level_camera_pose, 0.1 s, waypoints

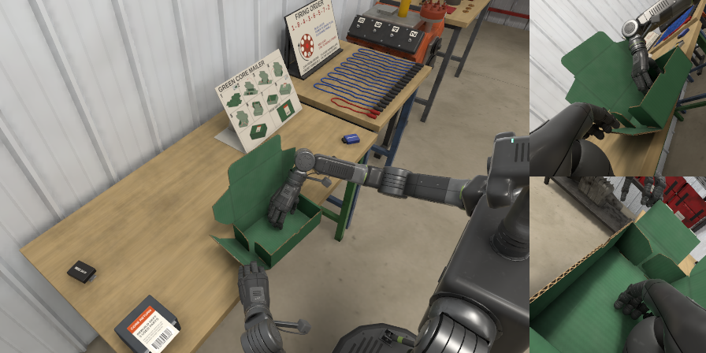R 71 979 768, -2 100 1, -61 -1 -79, 64, tips 15 7 124, 21 86 125, 3 86 125, -12 86 122, -28 88 110. L -24 909 475, -13 87 48, 5 49 -87, 82, tips 15 2 125, 21 -94 126, 4 -96 125, -11 -92 122, -28 -98 105. Base. Camera 1796, 0 71 71, 100 0 0
R518745442498600501439499421064t500500500i500500500m500500500r500500500l500500500 L494727369487587548505549413082t500500500i500500500m500500500r500500500l500500500 B500500500

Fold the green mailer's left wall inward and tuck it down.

R519749442500600499440499420048t503505500i500498500m501500501 L499717384499596528500528404045t502467499i500514501m500509500r498498500l500504502 B500501500
